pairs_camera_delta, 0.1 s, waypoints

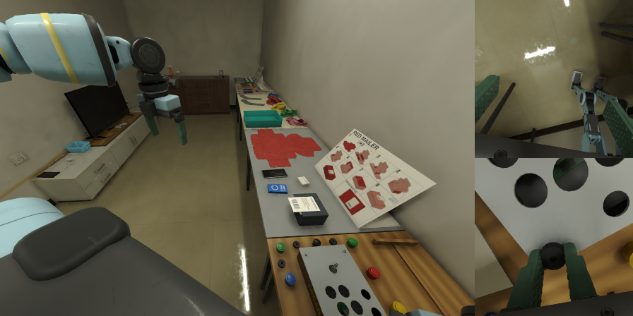R 394 453 360, 0 81 59, 26 -57 78, 23. L -212 -68 487, 0 80 59, 89 27 -36, 110. Base. Camera 647, 0 -81 -59

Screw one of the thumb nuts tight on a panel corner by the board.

R: position x=-2 y=-2 z=+2 rotation rx=+0.5 ry=+23.0 rz=+16.8 grip=-4 | L: position x=+0 y=+0 z=+0 rotation rx=-0.3 ry=+0.0 rz=+0.0 | base forward=+0 left=+0 turn_left=+0.0
